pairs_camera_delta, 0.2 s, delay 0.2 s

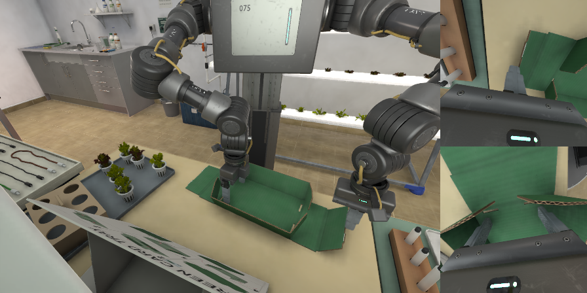R 50 145 715, 3 83 56, 53 -49 69, 98. L 334 198 535, 6 84 54, -85 -25 47, 0. Base. Camera 533, -4 -83 -55

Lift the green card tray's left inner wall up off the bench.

R: position x=+1 y=+8 z=+5 rotation rx=-0.1 ry=+0.0 rz=-0.2 grip=+1 | L: position x=-31 y=-9 z=+14 rotation rx=+0.6 ry=-0.3 rz=+0.7 | base forward=+0 left=+0 turn_left=+0.0
